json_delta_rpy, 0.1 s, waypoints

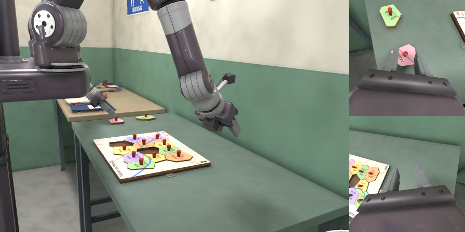R 470 -365 192, 70 33 -64, 43 -90 0, 42. L 371 482 62, 67 -30 -68, -40 -91 1, 42. Base. Camera -36 -1005 431, 45 86 -25, 89 -46 2

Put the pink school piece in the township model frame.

{"right": {"position": {"x": 0.3, "y": -0.4, "z": -0.5}, "rotation": {"roll": 0.1, "pitch": 0.1, "yaw": 0.7}}, "left": {"position": {"x": 12.7, "y": -6.6, "z": -18.6}, "rotation": {"roll": -0.1, "pitch": 0.8, "yaw": 0.3}}, "base": {"forward": -0.2, "left": -0.1, "turn_left": 0.0}}
